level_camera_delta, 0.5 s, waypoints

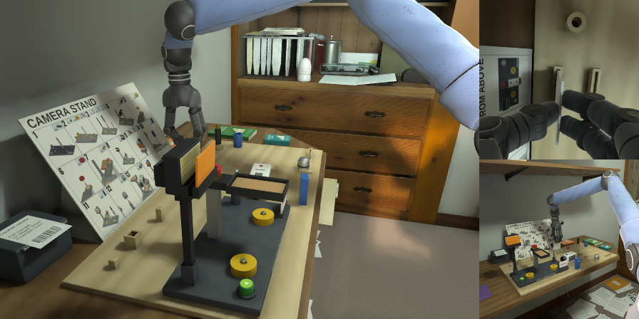R -153 355 953, 5 100 -1, 97 -5 -26, 0, tips 0 -10 176, 15 10 177, -15 10 178. Base. Camera 461, 0 39 92, 100 0 0

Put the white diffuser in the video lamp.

R582394365500500500501t500514493i500489496m500488495 B500500500
